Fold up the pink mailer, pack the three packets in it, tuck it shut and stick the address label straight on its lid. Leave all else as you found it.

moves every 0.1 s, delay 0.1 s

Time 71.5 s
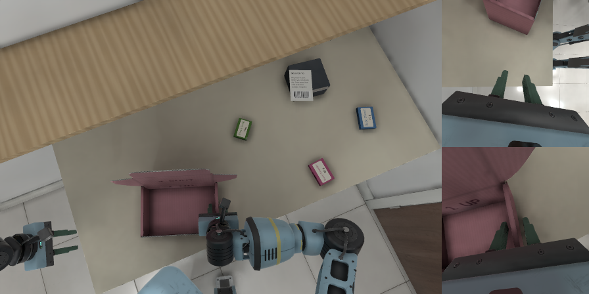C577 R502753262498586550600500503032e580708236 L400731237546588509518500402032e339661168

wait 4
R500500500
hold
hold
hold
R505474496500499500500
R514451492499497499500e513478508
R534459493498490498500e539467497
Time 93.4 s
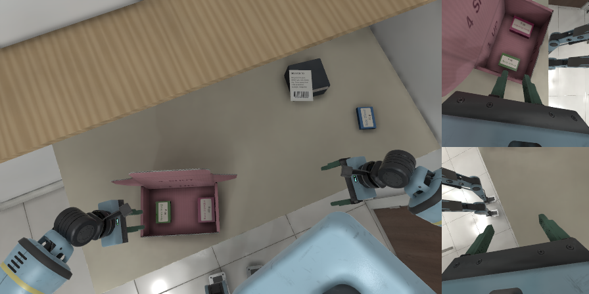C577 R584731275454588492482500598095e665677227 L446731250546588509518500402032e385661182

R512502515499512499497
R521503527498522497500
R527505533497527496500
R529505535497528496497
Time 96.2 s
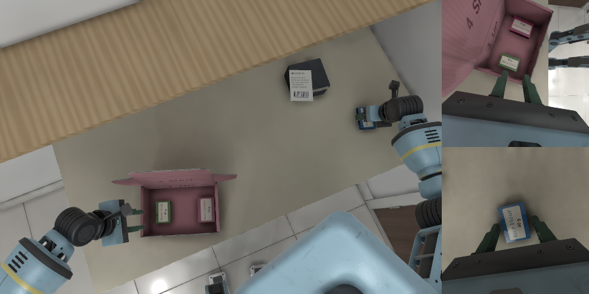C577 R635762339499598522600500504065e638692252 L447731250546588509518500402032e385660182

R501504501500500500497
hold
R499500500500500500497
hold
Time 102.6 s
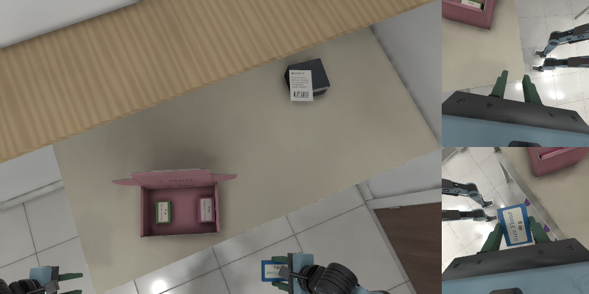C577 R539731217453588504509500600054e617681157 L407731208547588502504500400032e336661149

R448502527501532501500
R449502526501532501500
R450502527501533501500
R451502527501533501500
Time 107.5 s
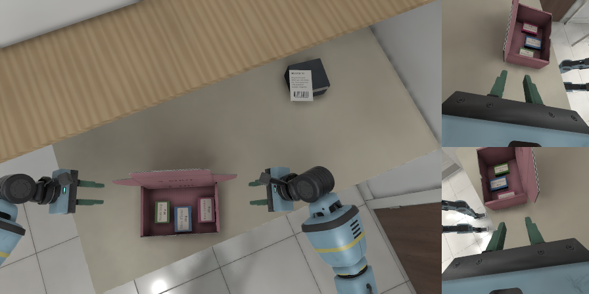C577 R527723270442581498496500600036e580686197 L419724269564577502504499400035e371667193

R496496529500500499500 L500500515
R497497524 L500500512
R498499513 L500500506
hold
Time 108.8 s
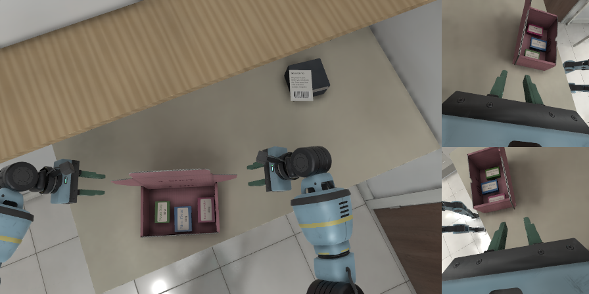C577 R526721281443582498496500600036e564678206 L419723275564577503504500400035e381669198

hold
R486500499500500500497 L511500500500500499497
R473499499 L523500501500500499493
R467500498500500500495 L528501502
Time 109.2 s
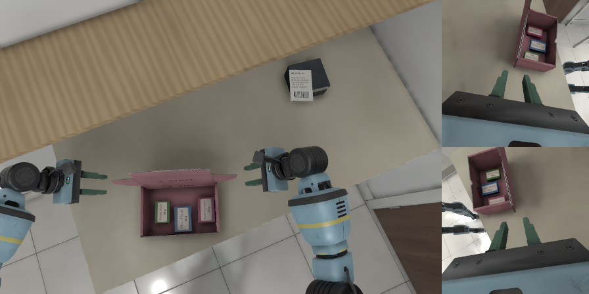C577 R522721281442582497496500600033e563679206 L422723275564576503504500400028e381669198

R470500498 L525500502
R481500499 L517500501
R493500500
hold
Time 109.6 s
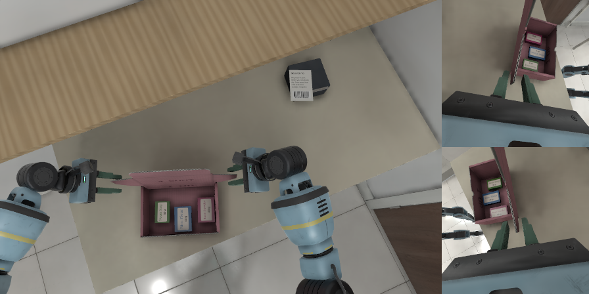C577 R511721281443582497496500600028e558680207 L431724276564576502504500400028e384670199

R500500500500500500472 L499500500500500500472
hold
hold
hold
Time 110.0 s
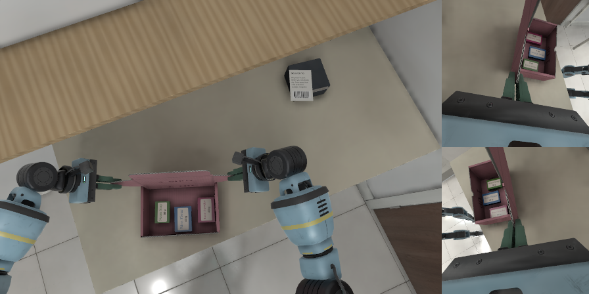C577 R511721281443582497496500600003e558680207 L430724276564576503504500400003e384670199

hold
hold
R500500497501508500500 L501500496500492501500e481490492
R500500494501516500500 L501499493500484501500
R499500492501521500500 L502499489499479501500
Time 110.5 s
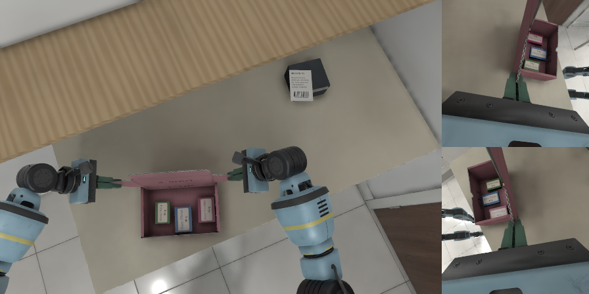C577 R511721280443582500500501600002e561681206 L430724276564576506509501400002e381668198

R498500491501523500500e535513484 L503499489499477500500
R497499491501525500500 L505500489499476500500
R496499491501526501500 L507500489499475500500e487470490
R496499492501524501500 L508499490499476501500
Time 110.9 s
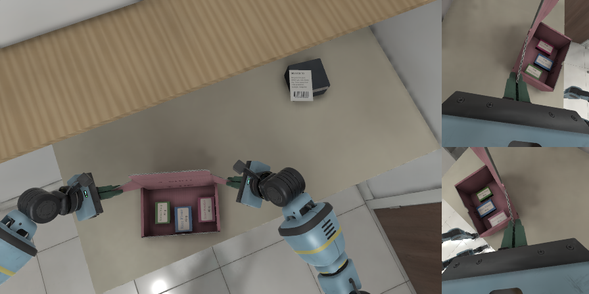C577 R511721276446582519534500594002e576687199 L432724271559576528541501409002e366662190

R495499493501521501500 L508499491498479501500
R495499494501519501500 L508501492498481500500
R495499496501515501500 L506501495499485500500
R497499498501510501500 L505500497499490501500
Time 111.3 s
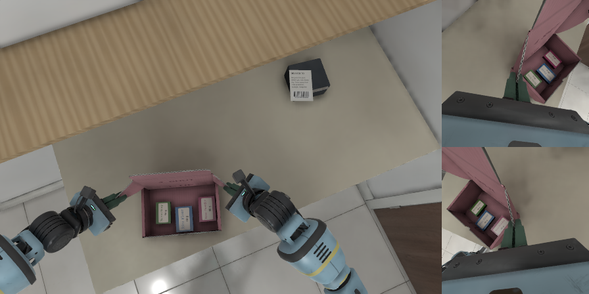C577 R509721273457582537565500576002e581690195 L435724266546575547571501430002e371640189

R497499499501507501500 L504500497498492501500e524476506
R497499499502506501500 L504501497498493501500e512490503
R497499498502507501500 L504501497499493501500e505498502
R497500498502507501500 L505503495499493500500e495507500
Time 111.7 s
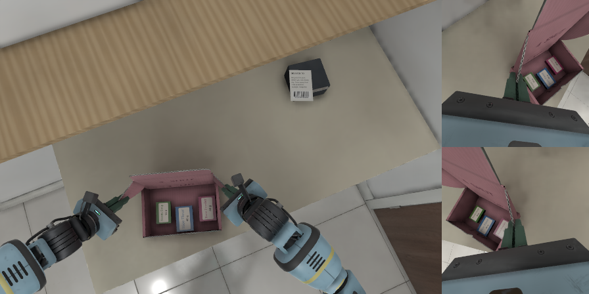C577 R508721272461582541572500569002e581690195 L436723266541576551578501437002e378632191

R497499498502507501500 L504502495499493500500e490512499
R496499497502510501500e500501500 L505503495499489500500e487521500
R494499496503517501500e497502500 L508502494500482500500e487531501
R492499495504523502500 L510502493501477499500e495531505
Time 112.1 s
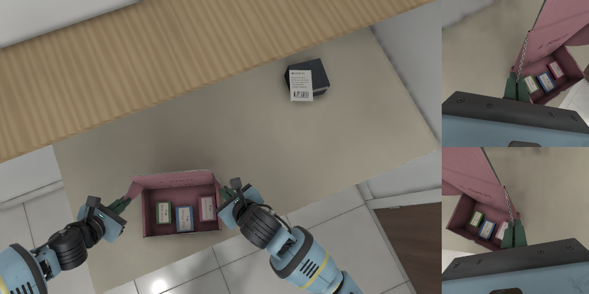C577 R507721271466582546581500559002e581691195 L437724264533575557585501448002e372639190

R491500494504525502500 L511503493501475499500e507524510
R491501494505525503500 L512504494501475499500e518515514
R492501494506524503500 L513505494503475498500e524513516
R493501494509522503500 L512505493506478498500e525514515
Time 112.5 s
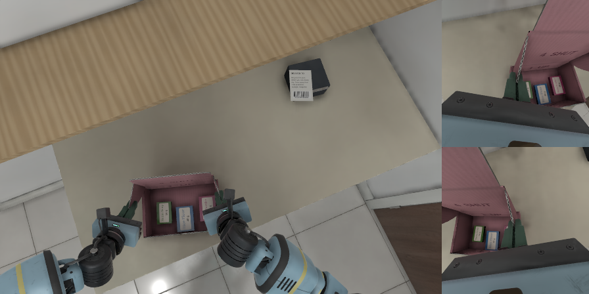C577 R503722268485580558596499527002e575694196 L442724262512572568598502482002e374651194

R494506490513518504500 L509510491510482498500e522520513
R496508487518513504500 L506513489516487499500e518525510
R499512484523507504500 L503517487521493500500e515531507
R501514484526502503500 L500519487523498501500e512534504
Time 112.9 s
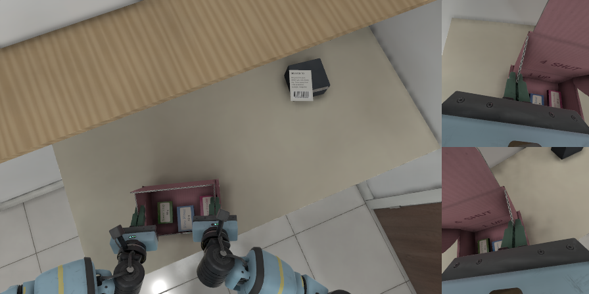C577 R501725264500567574600500499002e570702195 L446727258493559580600499509002e384659199

R501516485526499502500 L499521488524500502500e512539502
R501517487526499501500 L499522489524501502500e508548497
R501518488526499501500 L498523491524502503500e505555490
R501515490521497500500 L497520493519502503500e502547488
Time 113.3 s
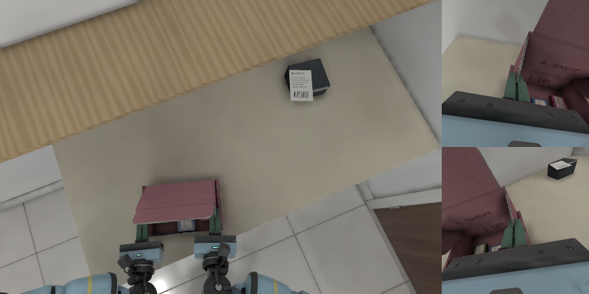C577 R501732258500535593600503499002e575712185 L447735253492526596600497509002e389676200

R501507495512497499500 L497511496510503503500e497525491
R501501499504497499512 L498505499502502503500e494509495
Le496502498
L499502500
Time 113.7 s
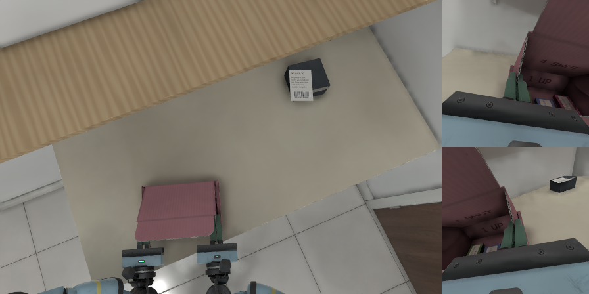C577 R502736255496517599600500504009e576716180 L446739251495507600600499505002e388689196

R500500500
R501496490498500500500
R503488468495501500500
R511480458494500498500e519495491
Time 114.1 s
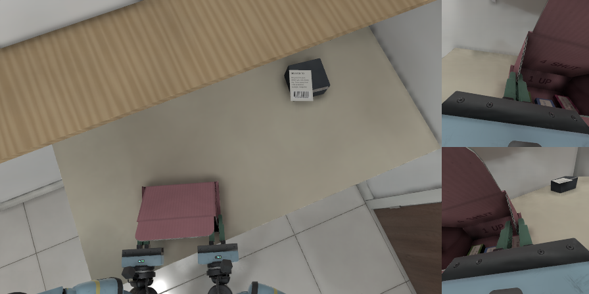C577 R502735252496518598600500505014e579716178 L446739251495508600600500505002e388689196

R527477466495498496500e533483490
R531477484496494490507e539472493
R521479499494489480500e531464503
R507480509492484473507e520460513
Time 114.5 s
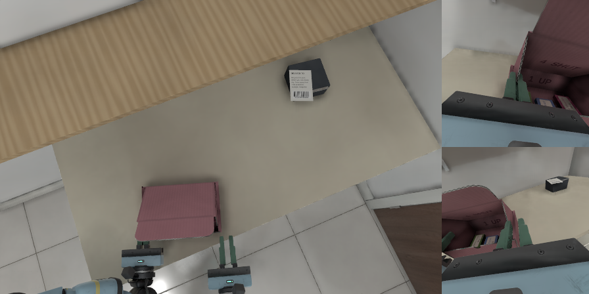C577 R511725239492527596599490511021e592705176 L446739251495508600600501505002e388689196

R499482513491482470500e512460518
R498484513492483470506e506461519
R498484513492483470500
R499485512491483470506
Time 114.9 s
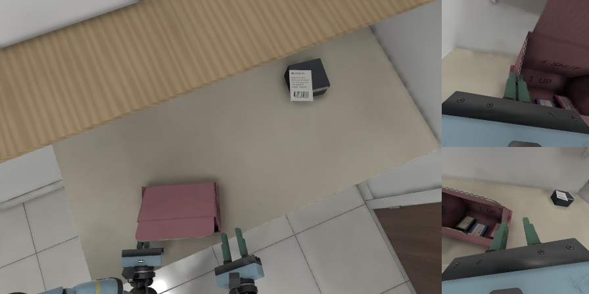C577 R512718244484543589583457535033e596692182 L446740251495507600600501505002e388689196

R499485512491482470500
R499485512491482470505
R499484512491483469500
R497484512490483469507
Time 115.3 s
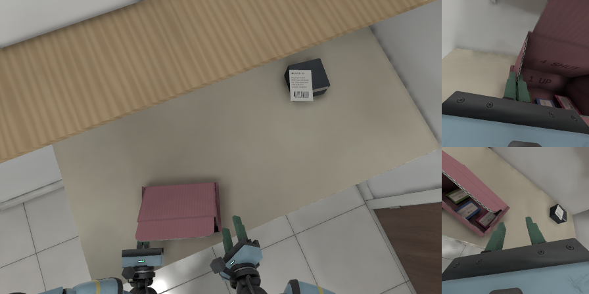C577 R511711249485562577546435561044e594677190 L446740251495507600600501505002e388689196

R493485512489483470500e475464521
R480488511489486476503e464470524
R460493507489492486500e451482527
R446499503488497494503e443491526
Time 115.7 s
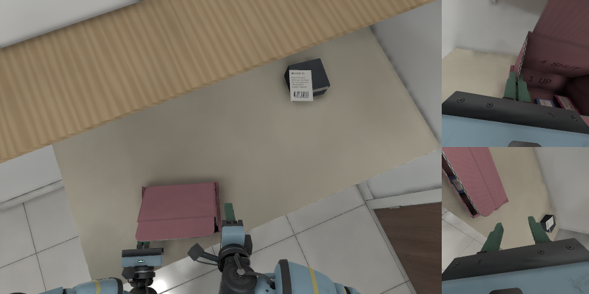C577 R507704254496577563502437577054e583662199 L446740251495508600600501505002e388689196

R440500502488499498500e440495521
R448504498490500500500e447499514
R461512490491500500500
R477515488494500500500
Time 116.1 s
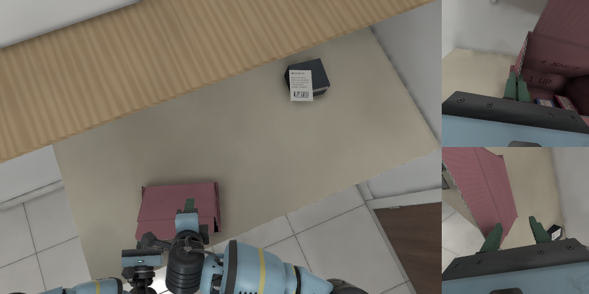C577 R483704255498587549496451587057e558659209 L446739251495508600600501505002e388688196

R490508493
hold
hold
R501510495497500500500
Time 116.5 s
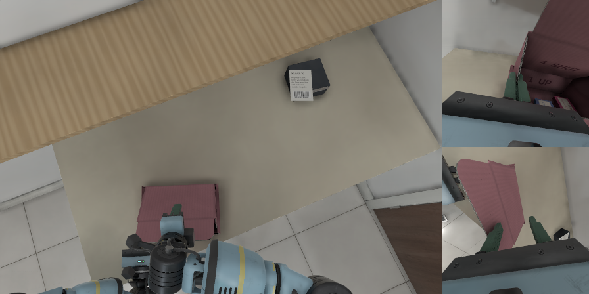C577 R477708252498590544496456590057e552661210 L446740251496507600600500504002e388689196

R501519491494500500500
R501525492493500500503
R501528496493500499503
R500527501
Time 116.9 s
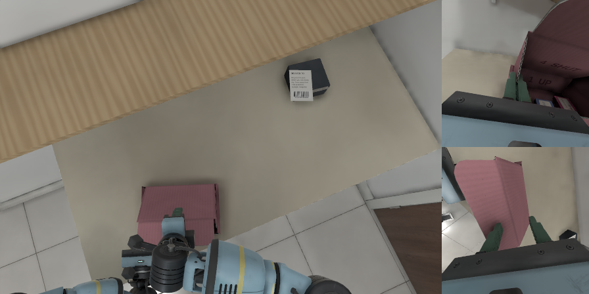C577 R477715249498593537496463593059e552666210 L446740251496506600600500504002e388689196

R500525505500500500496
R500521508504500501500
R500518511506500500484
R499516513508500500500
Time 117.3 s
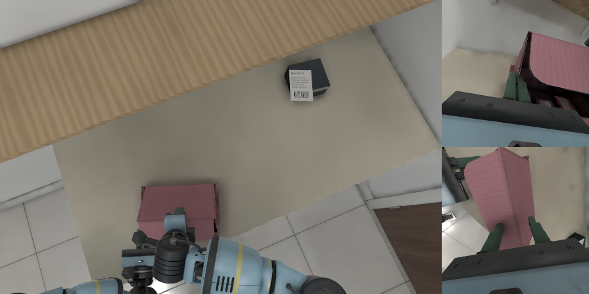C577 R477722251498593537496463593054e552669209 L445740251495507600600500505002e388689196

R499512516510500501477
R499509514511500501500e501503500
R500508511511500501500
hold
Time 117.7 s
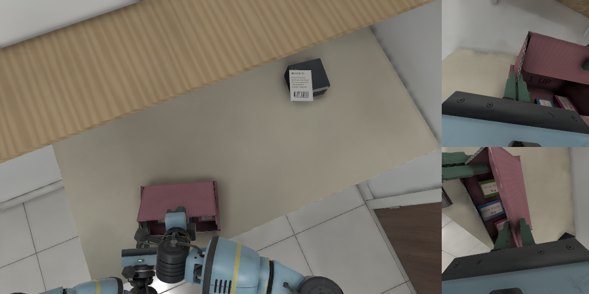C577 R477726256498587549496451587019e552671209 L445740252494507600600501506002e388689196

R501505504502500501500 L502500499500502499512
hold
hold
R501503502
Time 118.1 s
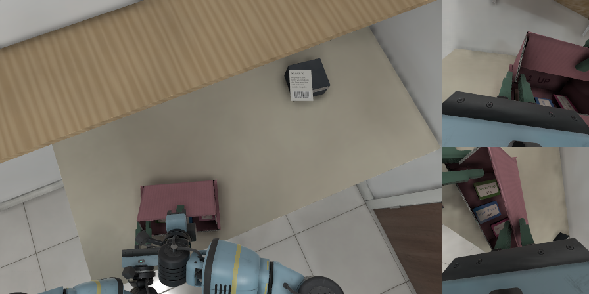C577 R477727257497584555496445584019e552672209 L446740251495507600600501505014e388689196

L500500498
L500499485e492509493
L500497471e484518486
L497488468499500499500e478517483
